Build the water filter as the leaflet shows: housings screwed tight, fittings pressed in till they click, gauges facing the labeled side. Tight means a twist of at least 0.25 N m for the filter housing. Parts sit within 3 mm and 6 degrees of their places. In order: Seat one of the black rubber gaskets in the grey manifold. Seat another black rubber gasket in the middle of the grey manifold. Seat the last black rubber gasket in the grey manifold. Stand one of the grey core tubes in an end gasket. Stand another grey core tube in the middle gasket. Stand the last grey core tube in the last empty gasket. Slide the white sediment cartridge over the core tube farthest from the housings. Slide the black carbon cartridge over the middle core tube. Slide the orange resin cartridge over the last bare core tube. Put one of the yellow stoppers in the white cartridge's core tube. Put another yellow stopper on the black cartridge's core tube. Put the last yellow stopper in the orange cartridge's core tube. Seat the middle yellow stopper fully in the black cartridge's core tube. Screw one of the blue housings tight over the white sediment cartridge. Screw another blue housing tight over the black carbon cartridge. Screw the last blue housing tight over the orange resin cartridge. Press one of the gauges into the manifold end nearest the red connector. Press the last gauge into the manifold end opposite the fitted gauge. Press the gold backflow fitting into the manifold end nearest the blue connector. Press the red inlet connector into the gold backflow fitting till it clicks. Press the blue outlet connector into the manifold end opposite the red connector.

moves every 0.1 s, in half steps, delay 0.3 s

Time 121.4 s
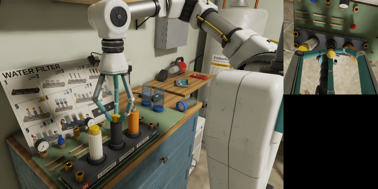C521 R483573379500600500584500554022t500484699i516510699m484509699e546488441

Rt500499500i501500500m499500500
R500490498t500499500i501501500m499501500
R499476506500502500500t500499500i502501500m499501500
R501462518t500498500i502501500m498501500
R500462545498504498500t500494500i504502500m495502500
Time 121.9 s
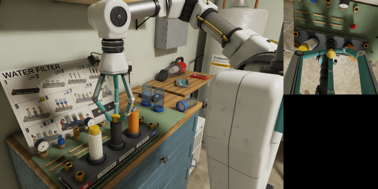C521 R483573379500600500584500554024t500483699i517510699m483509700e546488441

R502470574497504495500t500488500i509505500m491505500e547508531
R501488604495506493500t500487500i510506500m490506500e553522541
R503502625494506491500i507504500e556534545
R503512635494508491500t500496500e554544547
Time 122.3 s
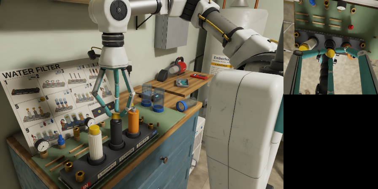C521 R484568382500600500584500554031t500480699i520512699m481511700e548487442

R502520639494508491500e549544542
R502526641494508491500
R502528641496506489500
R502530639496506489500
